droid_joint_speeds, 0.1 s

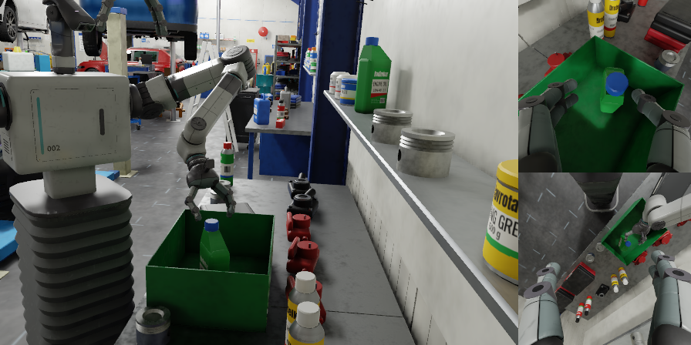R joints 154 -1 -109 58 154 -111 -31, 414 29 713, 0 0 -100, 0 100 0, 126, tips 0 -75 146, 12 74 147, -12 74 147. L joints -46 128 35 132 -140 45 2, 490 213 241, 73 -14 -67, -19 -98 0, 78, tips 0 49 146, 12 -47 147, -12 -47 147. Torso joints 420. Camera 1402 -441 676, -72 64 -27, 65 76 5

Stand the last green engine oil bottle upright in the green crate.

[0.00, -0.01, 0.00, -0.01, 0.00, 0.00, 0.00, 0.00, 0.000, 0.000, 0.000, 0.000, 0.000, 0.000, 0.000, 0.000, 0.000, 0.92, -0.23, -0.37, 0.08, 0.92, 0.21, -0.46, 0.37, 0.000, 0.000, 0.000, 0.000, 0.000, 0.000, 0.000, 0.000, 0.000, 0.000]
